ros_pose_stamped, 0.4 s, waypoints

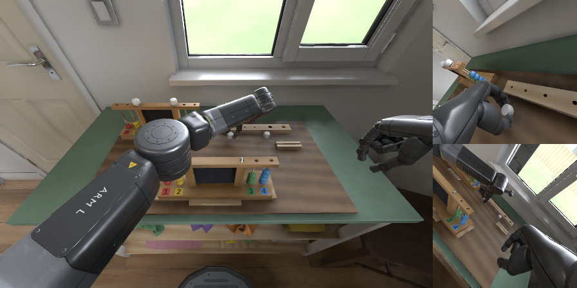R 360 -329 224, 0 1 -100, 96 27 1, 5, tips 15 32 125, 16 61 125, 6 44 74, -10 40 66, -21 39 60. L 637 -62 46, 0 0 -100, -64 -77 0, 22, tips 15 -27 124, 23 -64 125, 6 -64 125, -10 -40 61, -21 -39 55. Base. Head 0 37. Camera 160 -4 487, 69 0 -72, 0 -100 0
right_pose: {position: {x: 0.3597, y: -0.3295, z: 0.2240}, orientation: {x: -0.605, y: -0.796, z: -0.003, w: 0.000}}
right_gripper: {position: 0.0050}
right_thumb: {thumb_x: 0.0146, thumb_y: 0.0322, thumb_z: 0.1249}
right_index: {index_x: 0.0158, index_y: 0.0608, index_z: 0.1251}
right_middle: {middle_x: 0.0062, middle_y: 0.0437, middle_z: 0.0743}
right_ring: {ring_x: -0.0099, ring_y: 0.0402, ring_z: 0.0663}
right_little: {little_x: -0.0214, little_y: 0.0388, little_z: 0.0596}
left_pose: {position: {x: 0.6370, y: -0.0617, z: 0.0464}, orientation: {x: -0.941, y: 0.338, z: 0.000, w: 0.001}}
left_gripper: {position: 0.0218}
left_thumb: {thumb_x: 0.0153, thumb_y: -0.0273, thumb_z: 0.1240}
left_index: {index_x: 0.0235, index_y: -0.0640, index_z: 0.1250}
left_middle: {middle_x: 0.0063, middle_y: -0.0641, middle_z: 0.1250}
left_ring: {ring_x: -0.0096, ring_y: -0.0398, ring_z: 0.0607}
left_little: {little_x: -0.0206, little_y: -0.0395, little_z: 0.0551}
base: {forward: 0.0000, left: 0.0000, turn_left: 0.000}
head: {pan: -0.001, tilt: 0.647}

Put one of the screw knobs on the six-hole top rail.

right_pose: {position: {x: 0.3595, y: -0.3294, z: 0.2241}, orientation: {x: -0.605, y: -0.796, z: -0.003, w: 0.000}}
right_thumb: {thumb_x: 0.0145, thumb_y: 0.0323, thumb_z: 0.1249}
right_index: {index_x: 0.0152, index_y: 0.0613, index_z: 0.1256}
right_middle: {middle_x: 0.0061, middle_y: 0.0436, middle_z: 0.0740}
right_ring: {ring_x: -0.0099, ring_y: 0.0402, ring_z: 0.0664}
right_little: {little_x: -0.0207, little_y: 0.0388, little_z: 0.0591}
left_pose: {position: {x: 0.5909, y: -0.0336, z: 0.1187}, orientation: {x: -0.967, y: 0.254, z: 0.000, w: 0.002}}
left_gripper: {position: 0.0068}
left_thumb: {thumb_x: 0.0164, thumb_y: -0.0382, thumb_z: 0.1211}
left_index: {index_x: 0.0225, index_y: -0.0580, index_z: 0.1240}
left_middle: {middle_x: 0.0064, middle_y: -0.0590, middle_z: 0.1229}
left_ring: {ring_x: -0.0096, ring_y: -0.0409, ring_z: 0.0570}
left_little: {little_x: -0.0207, little_y: -0.0398, little_z: 0.0525}
base: {forward: 0.0001, left: -0.0001, turn_left: 0.000}
